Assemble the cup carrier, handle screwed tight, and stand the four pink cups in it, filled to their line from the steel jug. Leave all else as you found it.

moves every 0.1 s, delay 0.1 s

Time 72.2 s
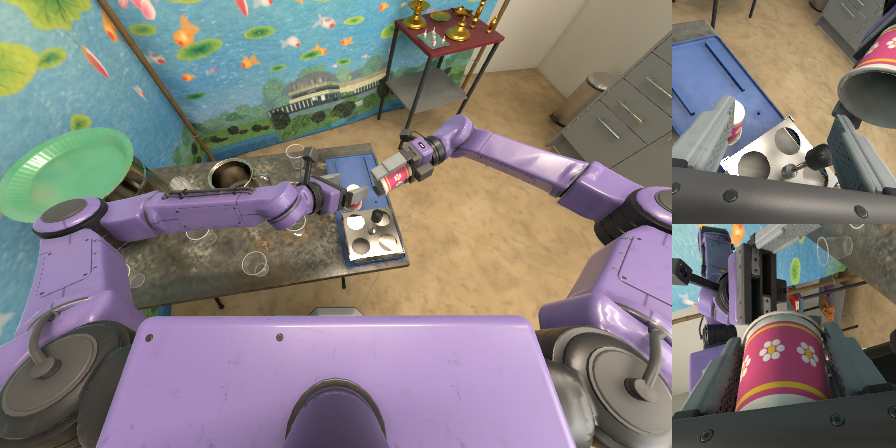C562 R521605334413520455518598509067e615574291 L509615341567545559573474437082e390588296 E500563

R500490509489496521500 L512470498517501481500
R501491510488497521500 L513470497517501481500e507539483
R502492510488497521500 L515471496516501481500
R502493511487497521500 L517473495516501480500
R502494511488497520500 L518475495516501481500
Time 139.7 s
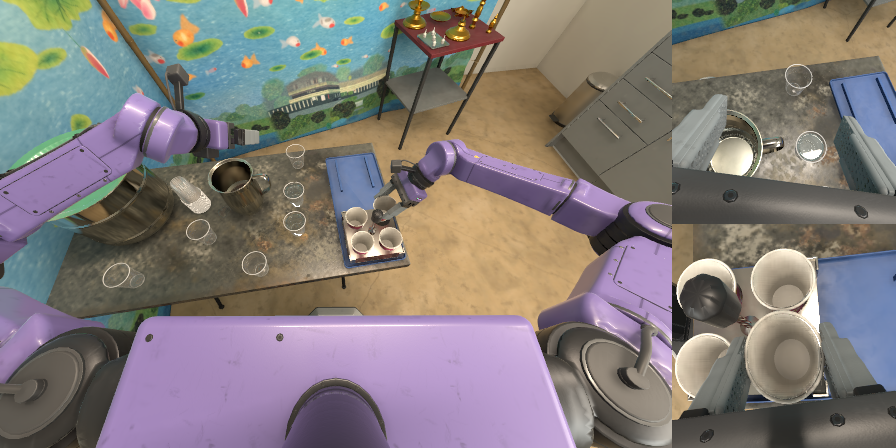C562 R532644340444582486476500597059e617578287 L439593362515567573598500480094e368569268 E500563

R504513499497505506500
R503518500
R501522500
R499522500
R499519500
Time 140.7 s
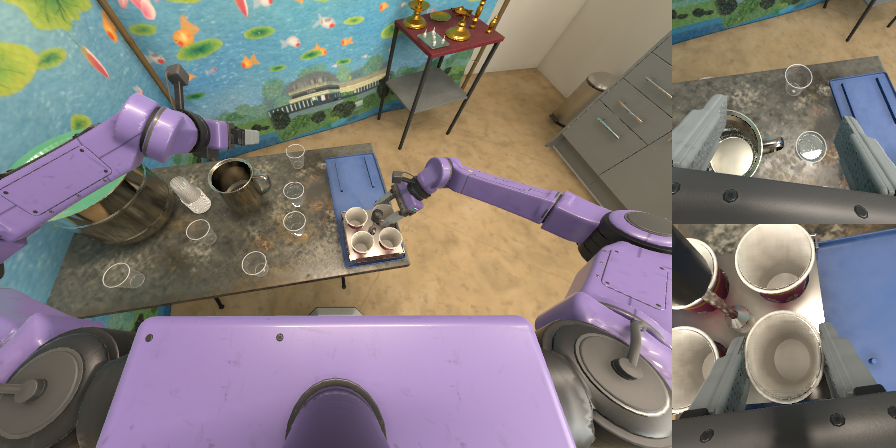C562 R533655340439578486480502598059e616583287 L439593362515567573598500480094e368569268 E500563

hold
hold
hold
R501498500
R503490500
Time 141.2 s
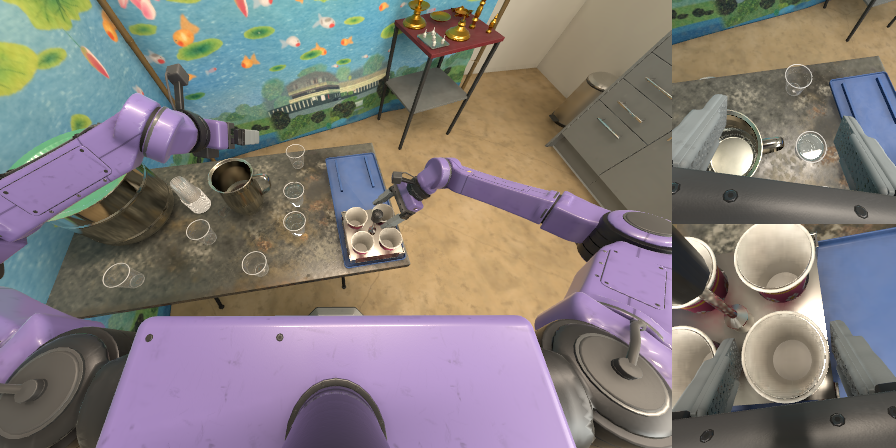C562 R533656340439578486480502598077e616583287 L439593362515567573598500480094e368569268 E500563

R505480501
R506472501
R506470501
R505479501
R502488501
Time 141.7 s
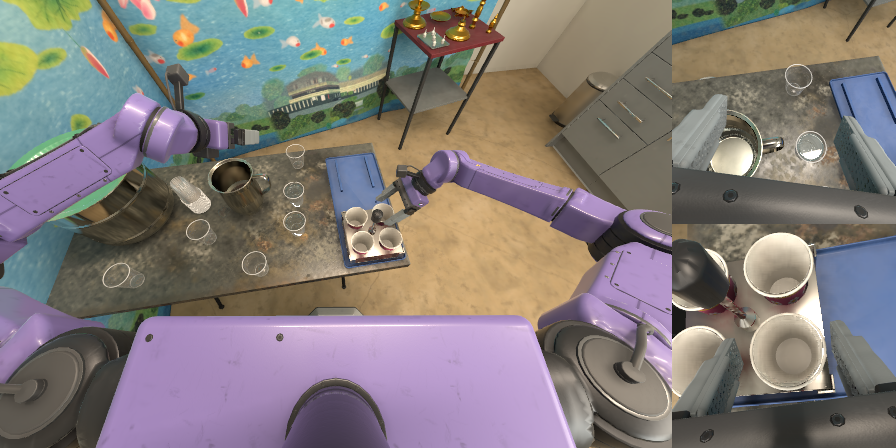C562 R535648341439578487480501598077e618580285 L439593362515567573598500480094e368569268 E500563

hold
hold
hold
R498489506502506503497 L500500500
R497477512503513506496 L500501500
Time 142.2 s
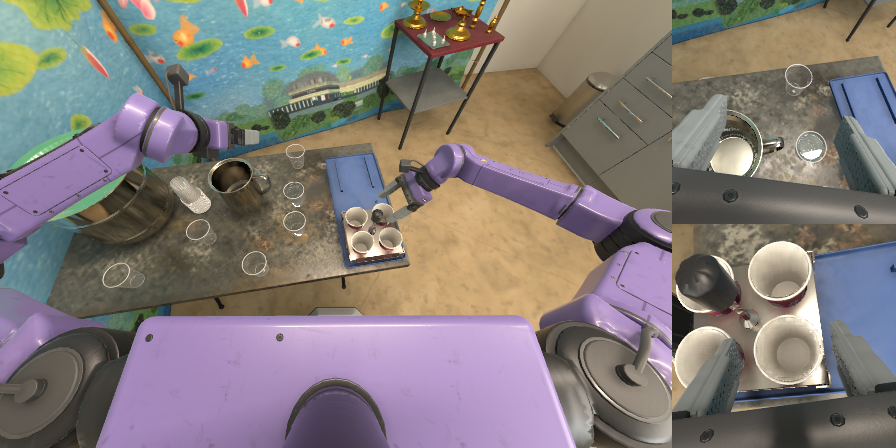C562 R535645341439578486480502598077e619579285 L439593362515567573598500480094e368569268 E500563

R496467517505519508500
R495464518505521509497
R495464519505521510500
R495463520505521510497
R496464520505521510500
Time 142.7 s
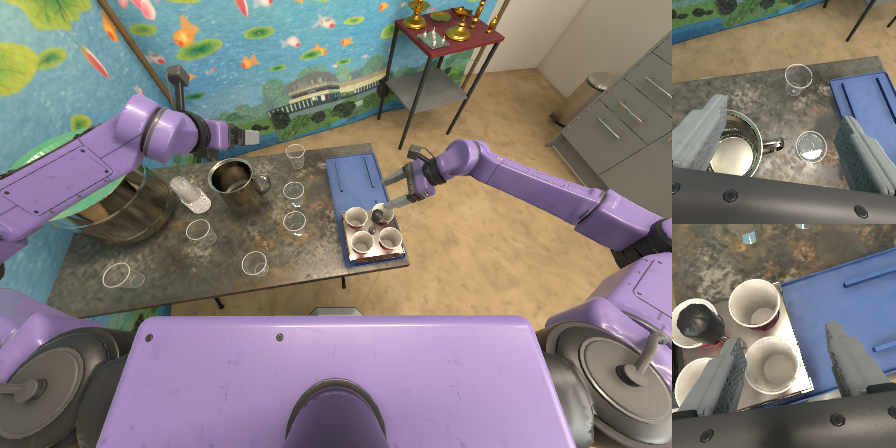C562 R534634347430572506504495600070e623577279 L439594362515567573598500480094e368569268 E500563

R496463520506521510497
R497464519506521510500e507497486
R497463519506521509497e506497488
R497463519505521509500
R498463519505521510497
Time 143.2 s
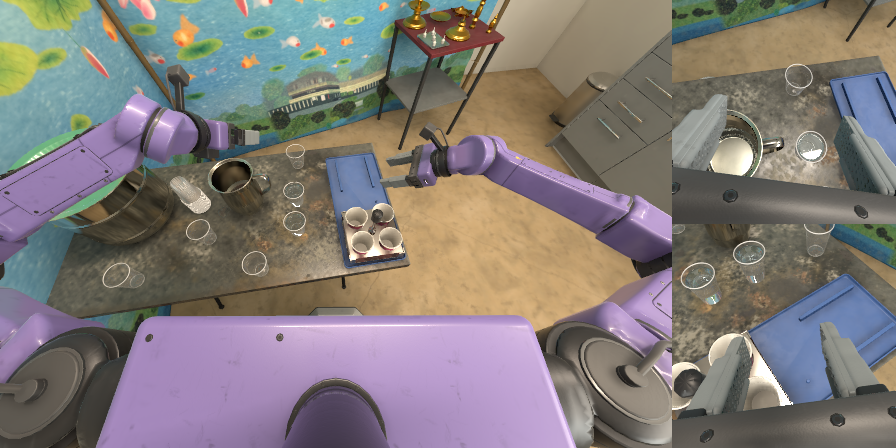C562 R532619355427560533534490593061e626575273 L439594362515567573598500480094e368569268 E500563

R498463519505521510500
R498463519505521510497
R498463519505521510500
R499463518505521510497
R499463518506521510500
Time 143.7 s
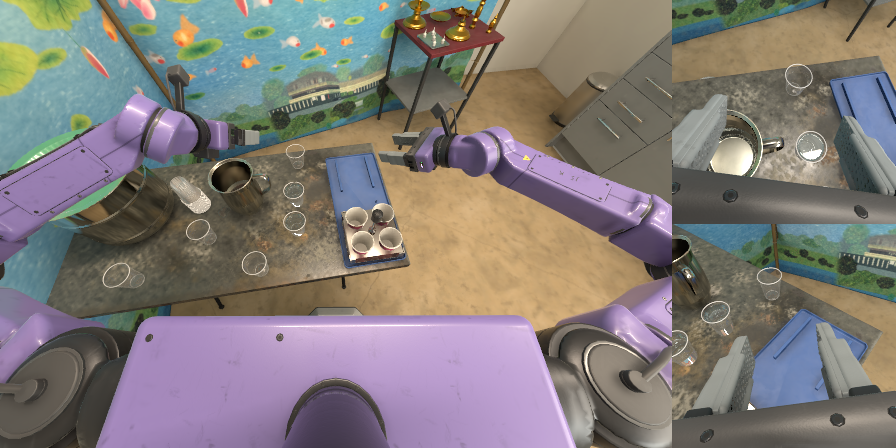C562 R531604363434548558561490578055e627573272 L439594362515567573598500480094e368569268 E500563

R500463518506522510497
R500462519506522510500
R500463519505522510497
R501465517505520509500
R501469515505518508497
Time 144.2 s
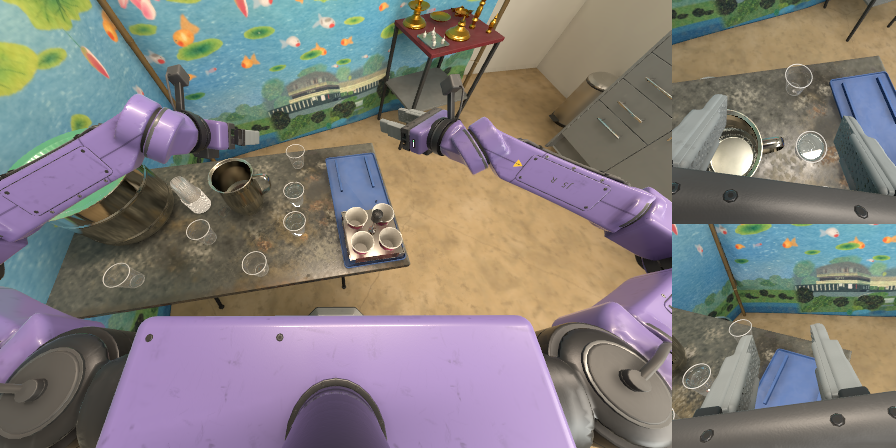C562 R531589371449535579583495556046e625573275 L439594362515567573598500480094e368569268 E500563

R501475511504514507500
R501481508503511505497e494504511
R501488505502506503500
R501494502501503501497
hold
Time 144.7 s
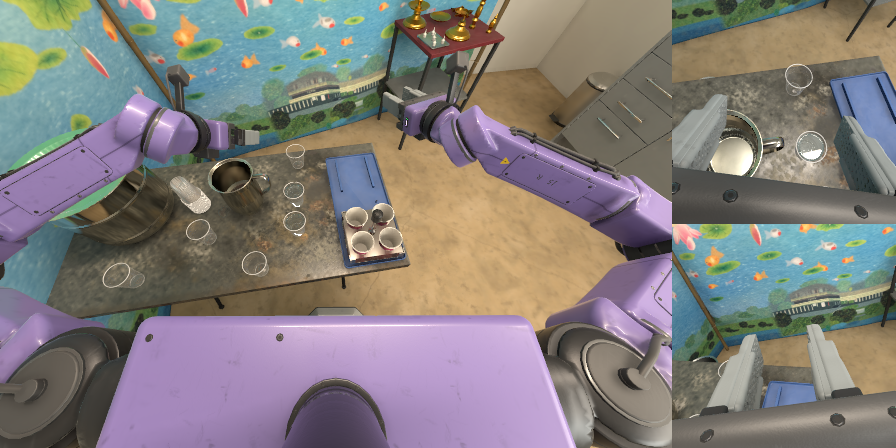C562 R532579375463526589592500538040e622574281 L439594362515567573598500480094e368569268 E500563

R500500500
hold
hold
hold
hold
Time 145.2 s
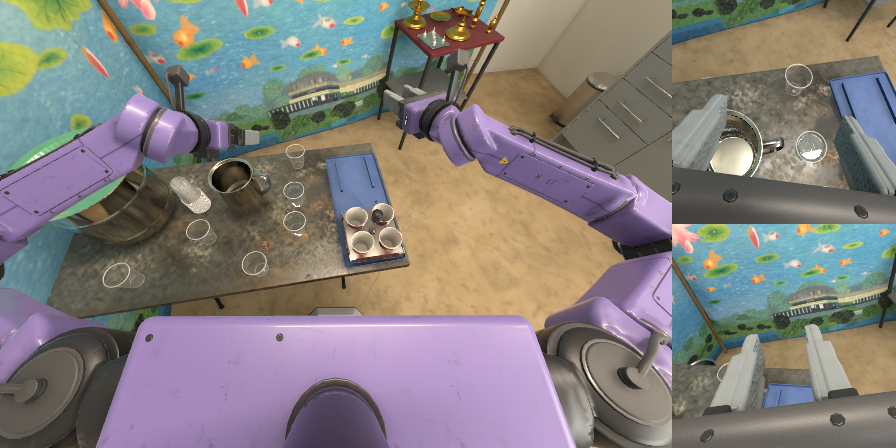C562 R532578376464526589593500538037e622574281 L439594362515567573598500480094e368569268 E500563

R500501500
hold
hold
hold
B500500501
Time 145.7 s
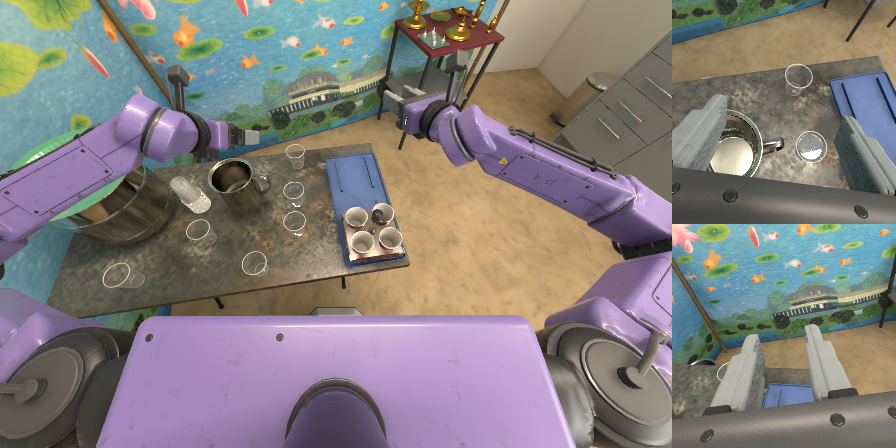C562 R532579376464526589593500538037e622574281 L439594362515567573598500480094e368569268 E500563

R500500500 B498500509
B494500523
L498500499 B489500540
R497499498 B485499554
L497499497 B482499565
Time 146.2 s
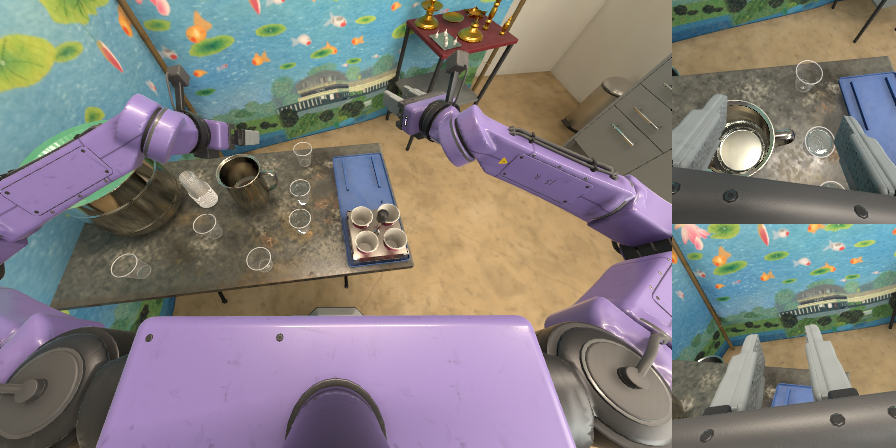C562 R531579375463526589593500538037e621574280 L439594362515567573598500480094e367569267 E500563

R497499499 L498499498 B481499572
B480499574
B480499574
B481499569
B484499560
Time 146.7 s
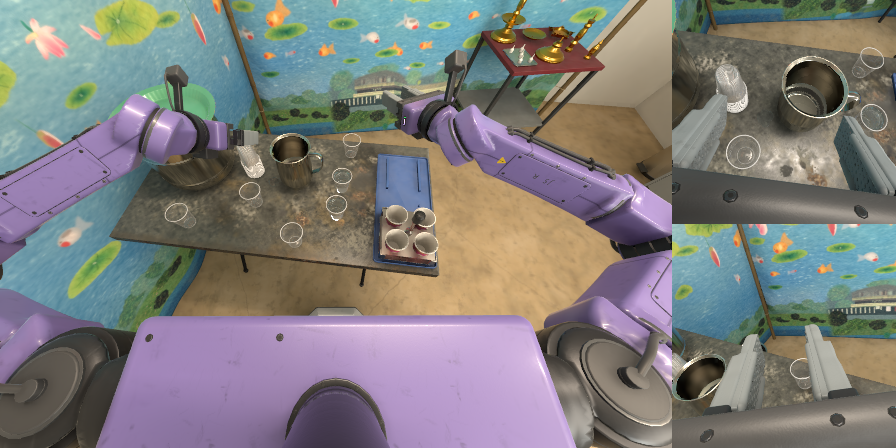C562 R531579376464526589593500538037e621574282 L439594362515567573598500480094e368569267 E500563

B487499547
R502501501 B491500532
R503501501 L502501502500500500500 B496500515
R504501501 L503500502
hold
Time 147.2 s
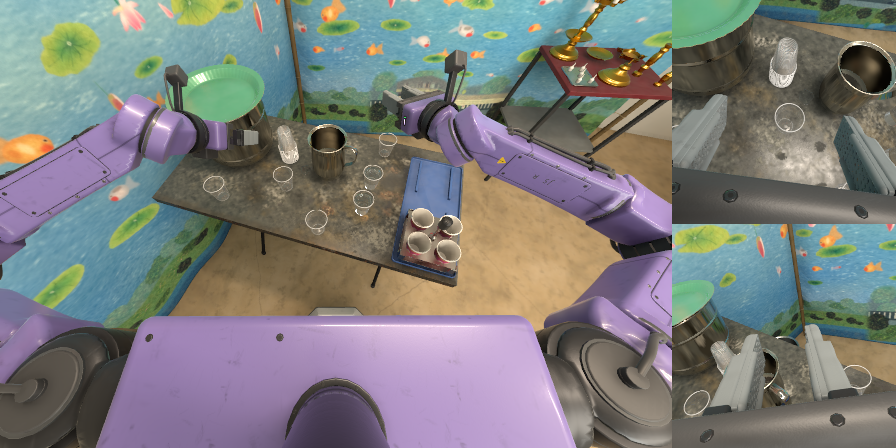C562 R531579376464526589593500538037e622574282 L439594362515567573598500479094e368569268 E500563

hold
hold
hold
E501495
E503476
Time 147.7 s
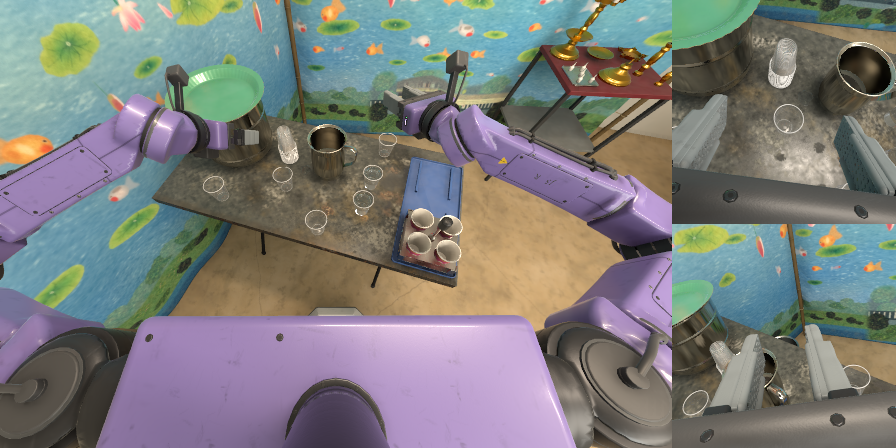C562 R532579376464526589593500538037e622574281 L439594362515567573598500480094e368569268 E500563

E506450
E508434
E507439
hold
hold
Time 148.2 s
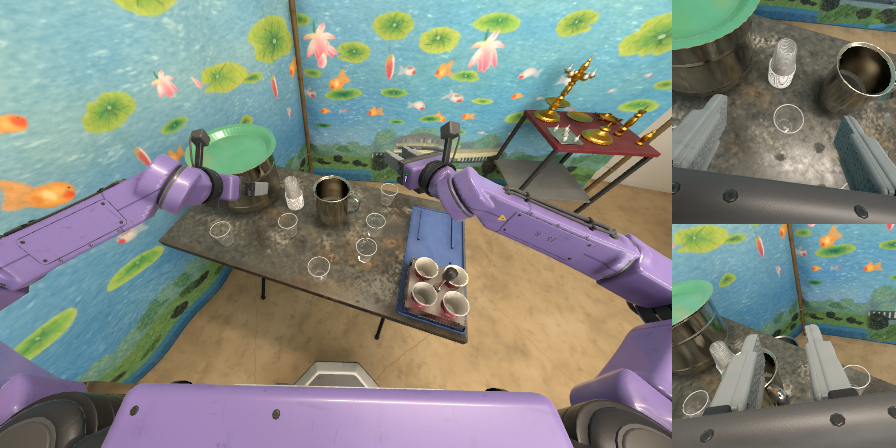C549 R536582371466526590594500535037e623577274 L443597360517567572597500477094e369572268 E501551

hold
hold
hold
hold
hold
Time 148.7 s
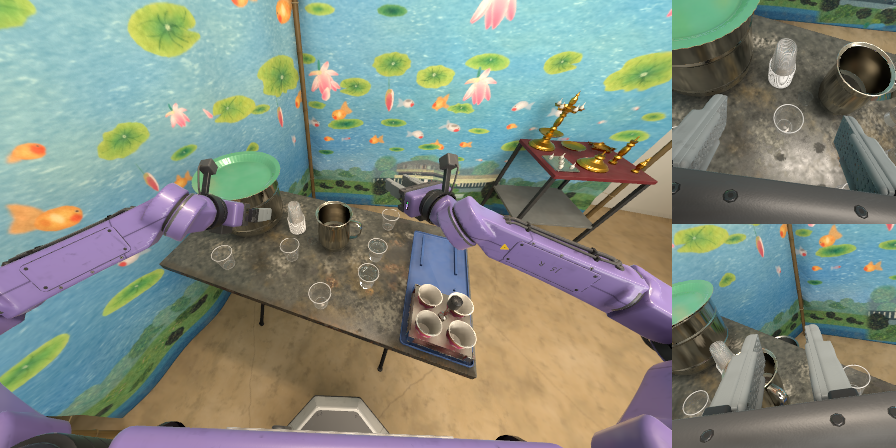C545 R537583370467526591594500534037e623578272 L444598359518567572597500476094e369573267 E502547

hold
Re502488499
Re502479500
Re501473499 Le500500501
Re501474498
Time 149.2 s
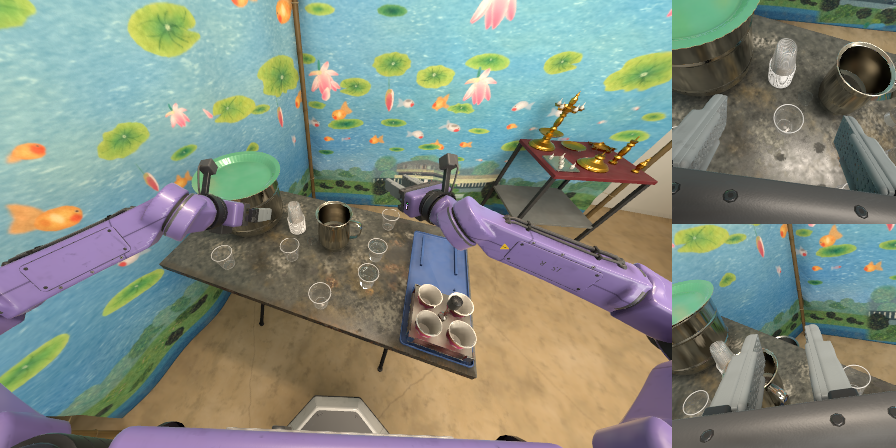C545 R536583370467526591594500534037e623575272 L444598359518567572597500476094e369573267 E502547

Re499474499
Re498474499
Re497473499
Re497472498
Re496472498
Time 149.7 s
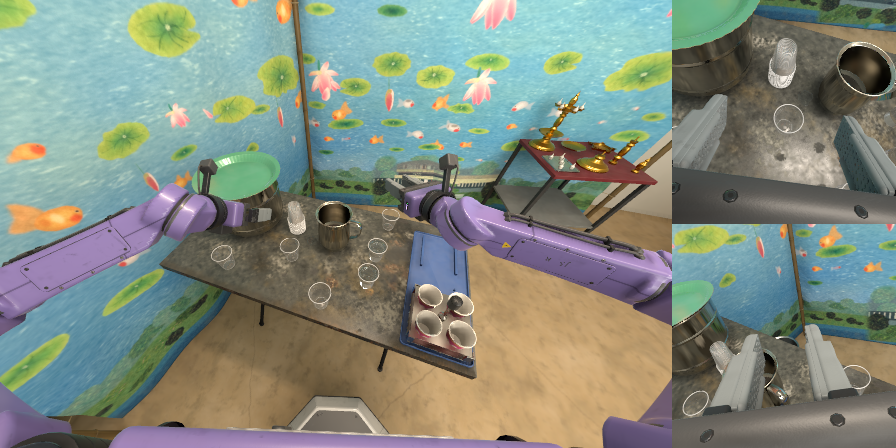C545 R537583370467526591594500534037e623565271 L444598359518567572597500476094e369573268 E502547

Re496475498
hold
hold
hold
hold
